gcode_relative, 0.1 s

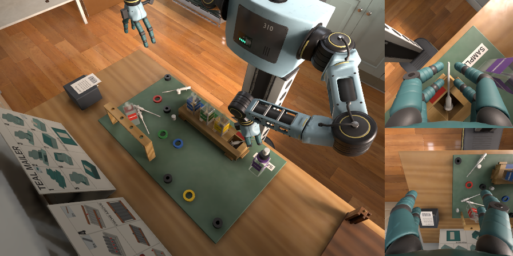R 343 -395 1075, 0 0 -100, 0 100 0, 112, tips 19 -66 131, 19 66 131, -19 66 131, -19 -66 131. L 274 184 869, -28 28 -92, 71 70 0, 18, tips 19 17 131, 19 -17 131, -19 -17 131, -19 17 131. Base. Camera 793 360 1659, -40 -40 -83, -71 70 1

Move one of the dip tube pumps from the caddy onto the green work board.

T2 G91 G1 X0.0 Y0.0 Z0.0 A0.0 B0.0 C0.0 S11.5
T2 M100 (thumb) 0.0 -6.2 0.6
T2 M100 (index) 0.0 5.4 -0.1
T2 M100 (middle) 0.0 5.4 -0.1
T2 M100 (ring) 0.0 -5.4 -0.1
